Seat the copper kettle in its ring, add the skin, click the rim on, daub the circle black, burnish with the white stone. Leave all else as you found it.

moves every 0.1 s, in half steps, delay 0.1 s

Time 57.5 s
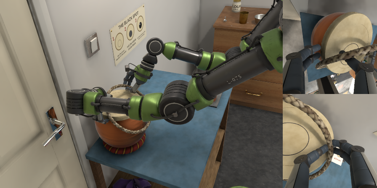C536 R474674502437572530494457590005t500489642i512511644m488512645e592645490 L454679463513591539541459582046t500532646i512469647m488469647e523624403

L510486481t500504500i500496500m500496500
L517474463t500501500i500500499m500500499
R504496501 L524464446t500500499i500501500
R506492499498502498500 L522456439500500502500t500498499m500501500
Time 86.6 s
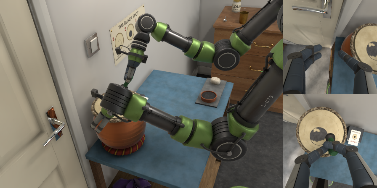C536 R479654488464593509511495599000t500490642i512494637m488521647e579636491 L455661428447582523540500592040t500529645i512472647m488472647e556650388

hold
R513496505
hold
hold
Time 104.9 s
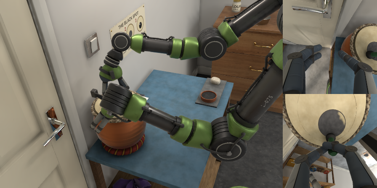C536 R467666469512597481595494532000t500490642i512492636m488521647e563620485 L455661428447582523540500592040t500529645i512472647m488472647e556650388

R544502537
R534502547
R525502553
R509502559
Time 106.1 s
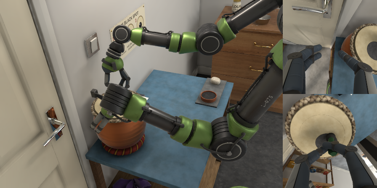C536 R466666487513597480594494532000t500490642i512492635m488521647e562618493 L455661428447582523540500592040t500529645i512472647m488472647e556650388

R583436522
R599448527
R591458525
R562474518
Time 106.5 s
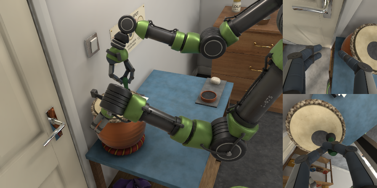C536 R474657490512597481595495532000t500490642i512491635m488521647e567625494 L455661428447582523540500592040t500529645i512472647m488472647e556650388

hold
Ri500488488
hold
hold
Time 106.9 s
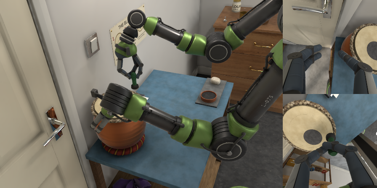C536 R482654492512597481595495532000t500490642i512491635m488521646e572629495 L455661428447582523540500592040t500529645i512472647m488472647e556650388

hold
R524506515
R543518532
R571534554500498500500
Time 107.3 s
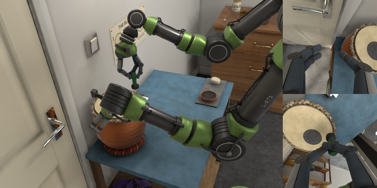C536 R482654492512597481595494532000t500490642i512491634m488521646e572629495 L455661428447582523540500592040t500529645i512472647m488472647e556650388

R589542569
R603548578500496500500
R611552584
R612554586500496500500i500489490
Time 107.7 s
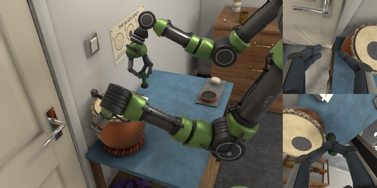C536 R494660501512597481594495533000t500490642i512491634m488521646e582637498 L455661428447582523540500592040t500529645i512472647m488472647e556650388

R614554586498496500500
R612554586
R612556586500496498500
R612556584500496498500
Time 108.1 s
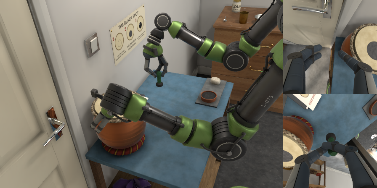C536 R511669515512597480594495535000t500490642i512491634m488521646e595645501 L455661428447582523540500592040t500529645i512472647m488472647e556650388

R612556584500496498500
R611556584500496500500
R611558584500496500500
R611558584500496500500
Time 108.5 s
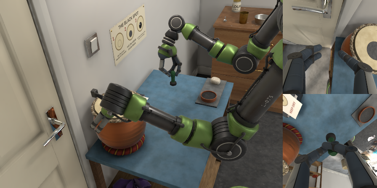C536 R528678528513597481593495537000t500490642i512491634m488521646e607650502 L455661428447582523540500592040t500529645i512472647m488472647e556650388

R611556584500496498500
R611556584500496498500
R611556584502496498500
R612556584502496500500
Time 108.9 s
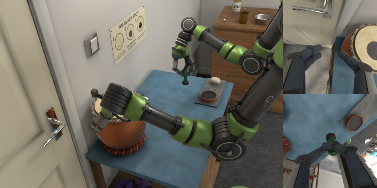C536 R545687541514597481592495539000t500490642i512491634m488521646e617653503 L455661428447582523540500592040t500529645i512472647m488472647e556650388

R612556584500496500500
R612558584500496500500
R611558584500496500500
R609560583502496498500
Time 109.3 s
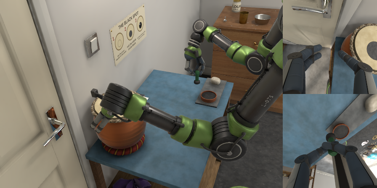C536 R563696554514597481591495540000t500490642i512491634m488521646e623653504 L455661428447582523540500592040t500529645i512472647m488472647e556650388

R605564581502496498500
R595570571502496498500
R579576557
R552578536
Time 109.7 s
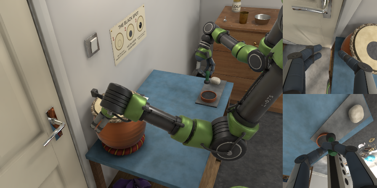C536 R579706567514597482591495542000t500490642i512491634m488521646e626653508 L455661428447582523540500592040t500529645i512472647m488472647e556650388

R529574520
R511560506
R504544501t500523488i500492494m500462479
R502526498t500508497i500497498m500486495
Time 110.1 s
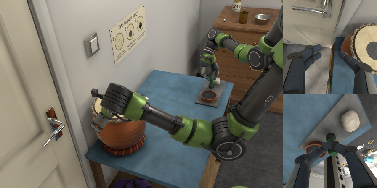C536 R585718572515597482590495543000t500490642i512491634m488521646e626652511 L455661428447582523540500592040t500529645i512472647m488472647e556650388

Rt500499500i500501500m500501500
Rt500498500i500502500m500501500
Rt500497500i500503500m500502500
Rt500496500i500504500m500502499
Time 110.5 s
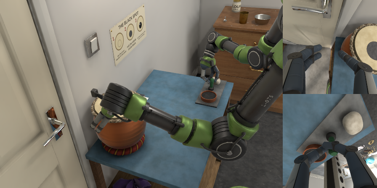C536 R585721572515597482590494543003t500489643i512492635m488524647e626652511 L455661428447582523540500592040t500529645i512472647m488472647e556650388

Rt500489502i500521507m500506499
Rt500487503i500526510m500506499
Rt500489503i500525510m500504500
Rt500494501i500516505m500499500
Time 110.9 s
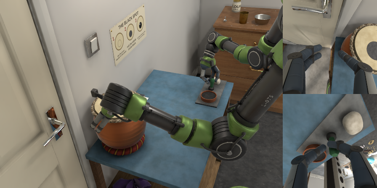C536 R585721572515597482590494543021t500480644i512508641m488529646e626652511 L455661428447582523540500592040t500529645i512472647m488472647e556650388

Rt500497501i500509503m500496500
Ri500505501m500495500
Ri500503501
hold
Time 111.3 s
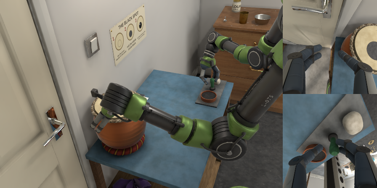C536 R586721572515597482590494543034t500474645i512523646m488527646e626652511 L455661428447582523540500592040t500529645i512472647m488472647e556650388

hold
hold
hold
R500498498
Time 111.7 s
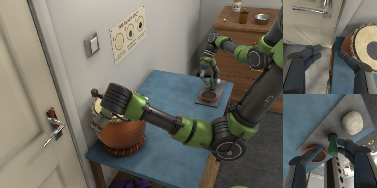C536 R585721572515597482590494543034t500474646i512525647m488526646e626652511 L455661428447582523540500592040t500529645i512472647m488472647e556650388

R499498496
hold
hold
hold
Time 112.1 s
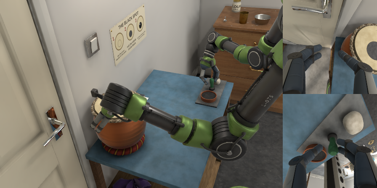C536 R585721572515597482590494543034t500474646i512525647m488526646e626652511 L455661428447582523540500592040t500529645i512472647m488472647e556650388

hold
hold
hold
hold
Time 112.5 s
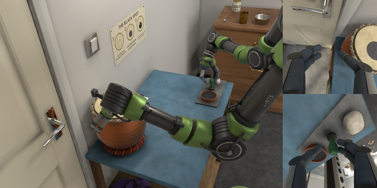C536 R585721572515597482590494543034t500474646i512525647m488526646e626652511 L455661428447582523540500592040t500529645i512472647m488472647e556650388

hold
hold
R506474501t500498500i500502500m500501500
R509450504502498502500t500490500i500510500m500510500
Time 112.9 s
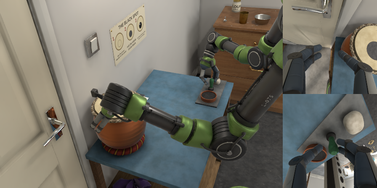C536 R585721572515597482590494543034t500474646i512525647m488525646e626652511 L455661428447582523540500592040t500529645i512472647m488472647e556650388

R515438507507494505500t500487500i500513500m500512500
R519442510515486509500t500490500m500510500
R522458514524480515500
R525472517529474520500
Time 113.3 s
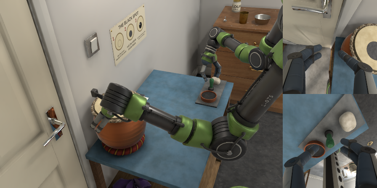C536 R587714573513598486589495545056t500462646i512536647m488536646e628653509 L455661428447582523540500592040t500529645i512472647m488472647e556650388

R527486517532472524500
R529492520534470527500
R529496520533470529500
R529498520533468529500
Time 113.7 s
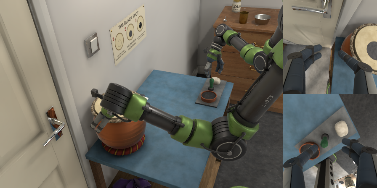C536 R590710576502600503582497557059t500461646i512538647m488537646e631655503 L455661428447582523540500592040t500529645i512472647m488472647e556650388

R529498522531468530500
R529500522531468532500
R529502522528470534500
R530504522528470534500
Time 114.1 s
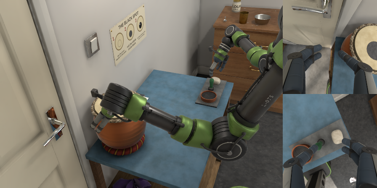C536 R594710580484597519572498570060t500461646i512538647m488537646e635656498 L455661428447582523540500592040t500529645i512472647m488472647e556650388

R529506522526470535500
R529506520524470535500
R525506517519474530500
R520504514516478523500
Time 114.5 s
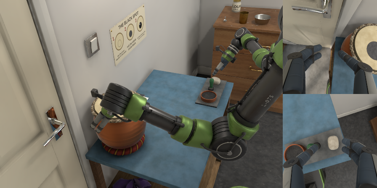C536 R598711584463589528560500580060t500461646i512538647m488537646e637656497 L455661428447582523540500592040t500529645i512472647m488472647e556650388

R512502510
hold
R504500501502498502500
hold
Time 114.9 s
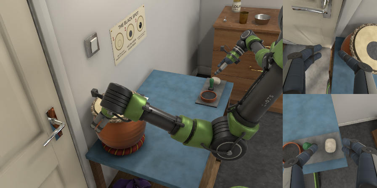C536 R600712586451582529552500586060t500461646i512538647m488537646e637656499 L455661428447582523540500592040t500529645i512472647m488472647e556650388

hold
hold
R494524501500498500500
R487548504500496500500
R487570506
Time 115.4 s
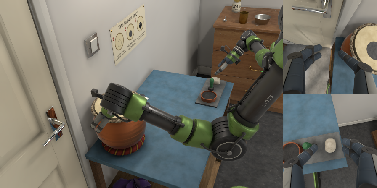C536 R600712586451582529551500586060t500461646i512538647m488537646e638656499 L455661428447582523540500592040t500529645i512472647m488472647e556650388

R491576502
R498576502
R500568498
R500546498
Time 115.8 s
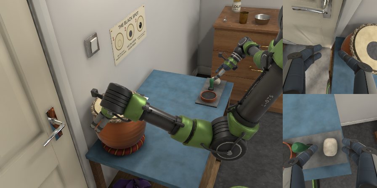C536 R598724587450582528550500587060t500461646i512538647m488537646e637655503 L455661428447582523540500592040t500529645i512472647m488472647e556650388

hold
hold
Rt500504500i500496500m500496500
Rt500505500i500495500m500495500
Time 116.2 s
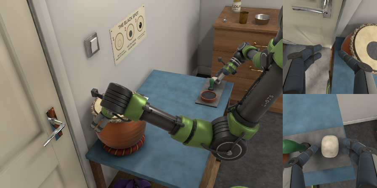C536 R598730587450582528550500587060t500461646i512538647m488537646e637655505 L455661428447582523540500592040t500529645i512472647m488472647e556650388

Rt500505500i500495500m500495500
Rt500505500i500495500m500495500
Rt500505500i500495500m500495500
Rt500505500i500495500m500495500
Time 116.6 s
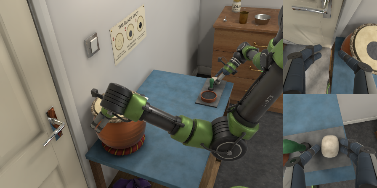C536 R598730587451582529550500587049t500466646i512533647m488532647e637655505 L455661428447582523540500592040t500529645i512472647m488472647e556650388

Rt500505500i500495500m500495500
Rt500506500i500495500m500495500
Rt500501500i500495500m500499500
Rt500509497i500493498m500493498
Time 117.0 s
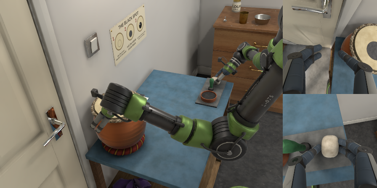C536 R598730587451582529550500587039t500472646i512528647m488528647e637655505 L455661428447582523540500592040t500529645i512472647m488472647e556650388

Rt500528488i500479493m500479493
Rt500542476i500467486m500466486
Rt500544473i500463483m500462483
Ri500462482m500461482
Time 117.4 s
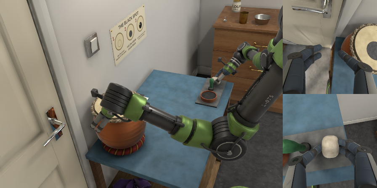C536 R598730587451582528550500587034t500475644i512526646m488527646e637655505 L455661428447582523540500592040t500529645i512472647m488472647e556650388

Rt500542475
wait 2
R500474498
R498446498
R491410492500498502500
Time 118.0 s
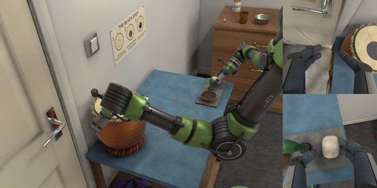C536 R598728587451582529550500587034t500476644i512526646m488527646e637655505 L455661428447582523540500592040t500529645i512472647m488472647e556650388

R481386484
R461376470502494502500
R443378457502492500500
R425388443502490500500
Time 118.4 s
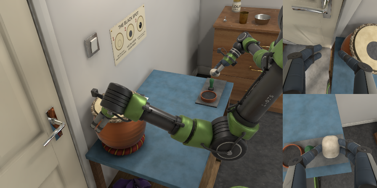C536 R594712584450582528549500587034t500476644i512526646m488527646e637656499 L455661428447582523540500592040t500529645i512472647m488472647e556650388

R415402433500490500500
R406416425500488502500
R401424420500488502500
R398434416500488502500
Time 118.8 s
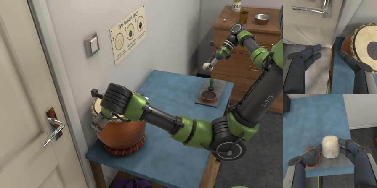C536 R581697574449582525544500590034t500476644i512526646m488527646e636656493 L455661428447582523540500592040t500529645i512472647m488472647e556650388

R396438413500488502500
R396444411500488502500
R395446409500488502500
R395450409500486502500t500541476i500461481m500460481
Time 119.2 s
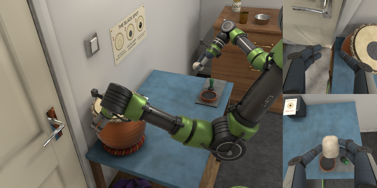C536 R564687561447582522538500592034t500476644i512526646m488527646e636657488 L455661428447582523540500592040t500529645i512472647m488472647e556650388

R395452407500486502500
R396454405500486502500
R396456405500488502500
R396458403500488502500
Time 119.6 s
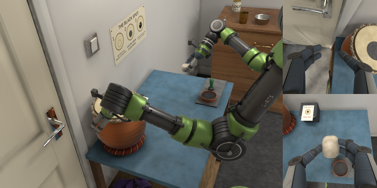C536 R547680547446582519532500595034t500476644i512526646m488527646e635657487 L455661428447582523540500592040t500529645i512472647m488472647e556650388

R396460403500488502500
R396462403500488502500
R396464403500486502500
R394464403500486502500
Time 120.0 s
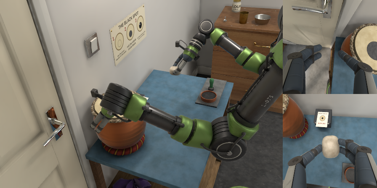C536 R531674532445582515526499597034t500476644i512526646m488527646e631657489 L455661428447582523540500592040t500529645i512472647m488472647e556650388

R394468401500486502500
R394470401500488502500
R394472401498488502500
R394476401498486500500
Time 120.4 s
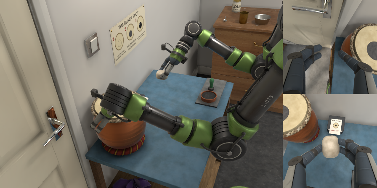C536 R514670517444582511519499598034t500476644i512526646m488527646e622655492 L455661428447582523540500592040t500529645i512472647m488472647e556650388

R392478401498486500500
R392482401500486500500
R392486403500486502500
R392492403500486502500
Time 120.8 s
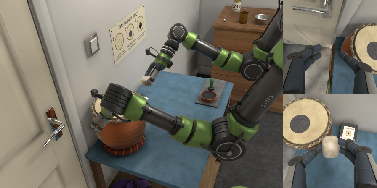C536 R496667502443582507512500599034t500476644i512526646m488527646e610652492 L455661428447582523540500592040t500529645i512472647m488472647e556650388

R392498403500486502500
R394504405500486500500
R398512412500486500500t500541478
R416520427
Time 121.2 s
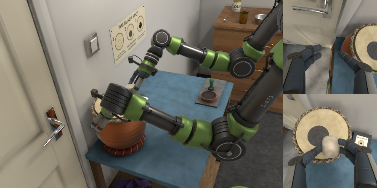C536 R479667486443582503505500600034t500476644i512526646m488527646e596647490 L455661428447582523540500592040t500529645i512472647m488472647e556650388

R437526445500492502500
R463520467
R485512485
hold
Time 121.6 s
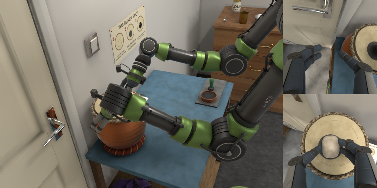C536 R469671478443582501501500600034t500476644i512526646m488527646e586641488 L455661428447582523540500592040t500529645i512472647m488472647e556650388

hold
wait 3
R504496503
hold
hold
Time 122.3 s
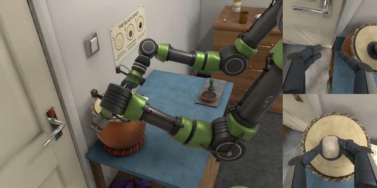C536 R468671477443582500500500600034t500476644i512526646m488527646e586641488 L455661428447582523540500592040t500529645i512472647m488472647e556650388

R505510515
R504522523498498500500
R504532523
R503532515
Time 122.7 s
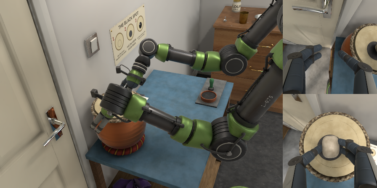C536 R468673479443582500500500600034t500476644i512526646m488527646e586641489 L455661428447582523540500592040t500529645i512472647m488472647e556650388

R495520503500500500500
R489512494
R485512483
R484512475
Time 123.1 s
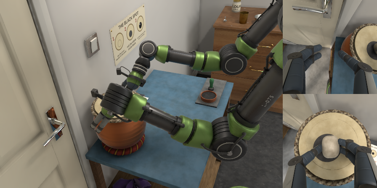C536 R468675480442582499500500600034t500476644i512526646m488527646e585641489 L455661428447582523540500592040t500529645i512472647m488472647e556650388

R494514468
R505514462
R519514465
R530514471
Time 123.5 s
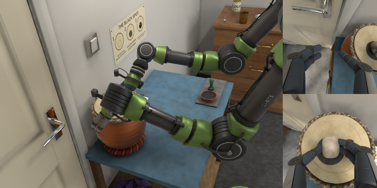C536 R466675477442581500500500600034t500476644i512526646m488527646e584640488 L455661428447582523540500592040t500529645i512472647m488472647e556650388

R537516485
R541516499
R538516515
R533516531
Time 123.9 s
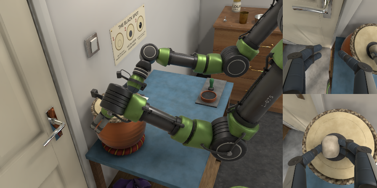C536 R469675474442581500500500600034t500476644i512526646m488527646e587642487 L455661428447582523540500592040t500529645i512472647m488472647e556650388

R521516542
R505516550
R487514546
R473514538
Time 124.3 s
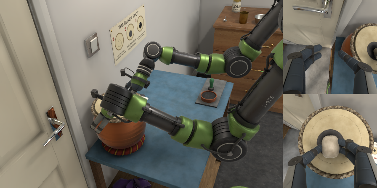C536 R472675478442581499499500600034t500475644i512526646m488526646e590644488 L455661428447582523540500592040t500529645i512472647m488472647e556650388

R461512521
R455512502
R460512476
R468512455
